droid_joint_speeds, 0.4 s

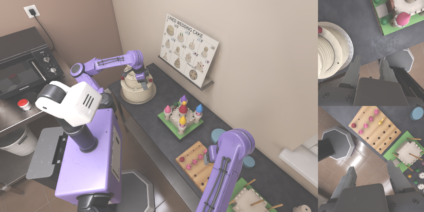R joints 106 29 105 81 -23 -137 27, 520 -98 419, 2 14 -99, 99 -12 1, 67. L joints 91 127 113 137 -36 -117 50, 275 454 304, 19 0 -98, -2 -100 -1, 42. Torso joints 762. Base. Camera 289 -314 1073, 5 61 -79, 99 -11 -2

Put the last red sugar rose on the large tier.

[0.00, 0.00, 0.00, 0.00, 0.00, 0.00, 0.00, 0.29, -0.38, -1.01, -0.01, 0.06, -0.57, 0.23, 1.12, 0.56, 0.000, 0.000, 0.000, 0.000]
